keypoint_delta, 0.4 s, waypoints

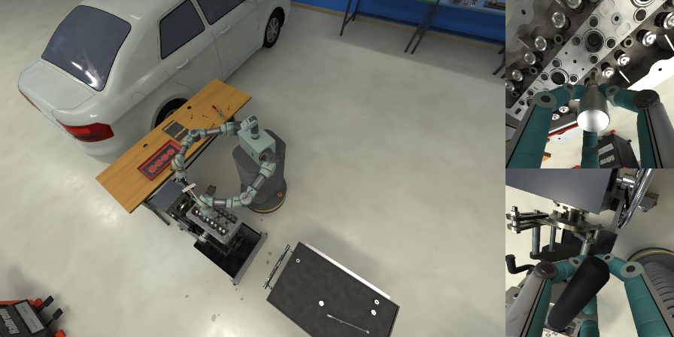R -724 1558 790, -14 97 -19, 74 23 63, 5, tips 0 -10 147, 9 5 147, -9 5 146. L -464 1537 483, -9 99 -11, 66 -2 -75, 15, tips 0 20 146, 12 -5 146, -12 -6 145. Base. Camera 2515, -7 87 49, 100 9 0

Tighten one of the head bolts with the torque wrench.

R548509533497499504494498494t500502499i500500500m500496499 L507501505495497481490500506t500465476i470524471m526524475 B500500501
